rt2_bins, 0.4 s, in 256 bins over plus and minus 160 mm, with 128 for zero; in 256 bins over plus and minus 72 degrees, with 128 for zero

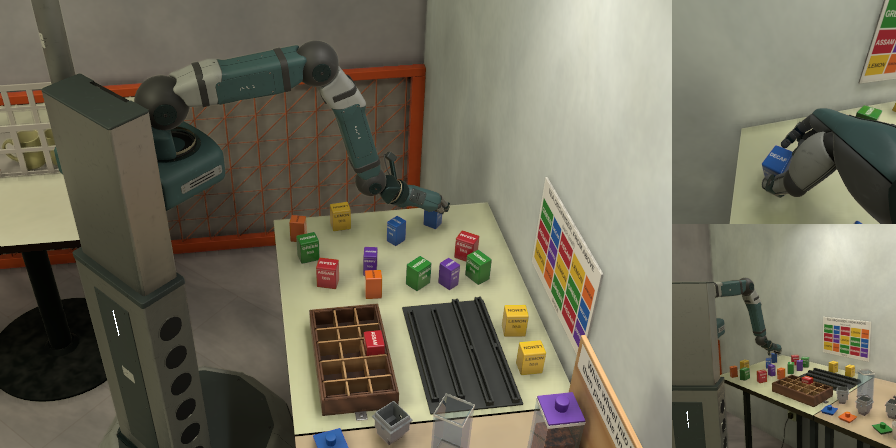R 639 -305 64, 65 20 -73, 29 -96 0, 32, tips 14 14 124, 15 79 125, 6 44 74. Base. Camera -827 -1345 1356, 58 55 -60, 68 -73 -2

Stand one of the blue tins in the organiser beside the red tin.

0 128 129 127 128 128 128 189 128 132 128 128 124 128 128 128 128 128 128 128
